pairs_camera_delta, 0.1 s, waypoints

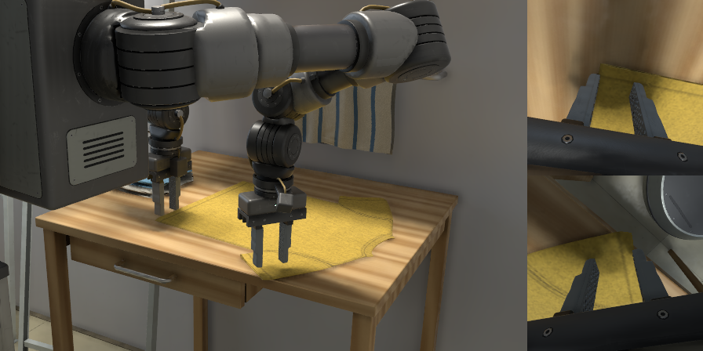R 12 144 1158, -3 95 30, -90 11 -42, 39. L -205 66 1386, -3 95 31, 56 -24 79, 35. Base. Camera 524, 3 -95 -31

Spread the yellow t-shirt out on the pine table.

R: position x=+2 y=+4 z=+0 rotation rx=+0.0 ry=+0.4 rz=+0.1 | L: position x=-1 y=+2 z=+3 rotation rx=+0.1 ry=+0.0 rz=-0.1
